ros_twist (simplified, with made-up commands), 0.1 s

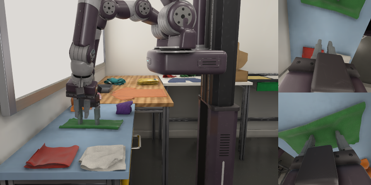R 411 6 814, -1 0 -100, 98 -22 -1, 70. L 390 194 907, 12 -28 -95, -99 0 -13, 22. Base. Camera 183 993 1136, 0 -98 -19, -100 0 -1

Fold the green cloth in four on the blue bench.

right_twist: {linear: {x: -0.002, y: 0.001, z: -0.004}, angular: {x: -0.02, y: 0.00, z: 0.11}}
right_gripper: {position: 0.070}
left_twist: {linear: {x: 0.000, y: 0.000, z: 0.000}, angular: {x: 0.00, y: 0.00, z: 0.00}}
left_gripper: {position: 0.022}
cmd_vel: {linear: {x: 0.000, y: 0.000}, angular: {z: 0.00}}
